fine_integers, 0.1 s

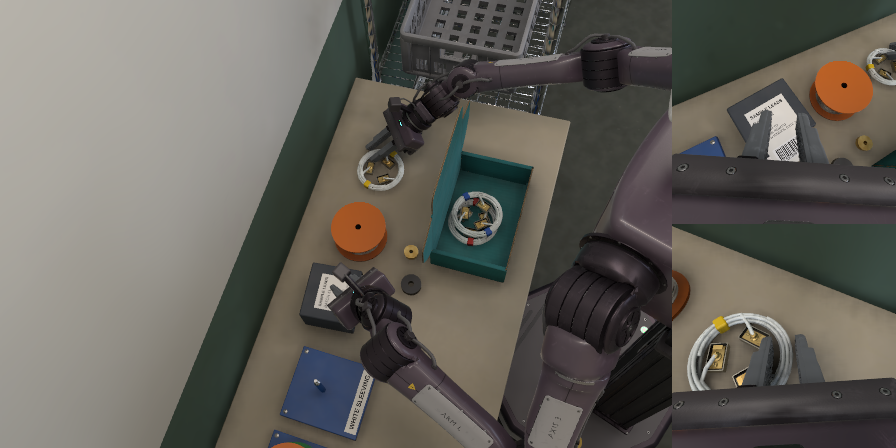R 663 3 15, 45 66 -60, 83 -57 0, 23. L 469 337 184, 67 -15 -73, -22 -98 0, 25. Base. Camera 82 573 1441, 34 -24 -91, -78 -61 -14
66345,286,1519,-22032,-11631,-11012,2265,46857,33651,18380,28283,-3154,11295,2519,0,0,0

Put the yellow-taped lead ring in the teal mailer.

66372,265,1421,-22059,-11634,-10991,864,46872,33658,18357,28286,-3155,11292,2519,-2,-16,2
